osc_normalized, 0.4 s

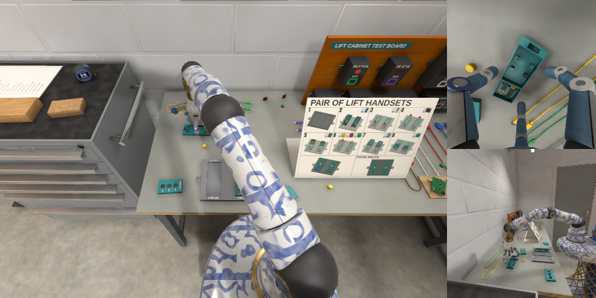R 633 259 38, -1 1 -100, 100 -3 -1, 87, tips 0 -52 147, 44 26 146, -45 26 147. Base. Camera 13 151 727, 58 0 -82, 0 -100 0

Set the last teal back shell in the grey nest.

[-0.004, 0.000, -0.016, 0.000, 0.000, 0.000, -0.23, 0.000, 0.000, 0.000, 0.000, 0.000, 0.000, 0.000, 0.000, 0.000, 0.000, 0.000, 0.000]
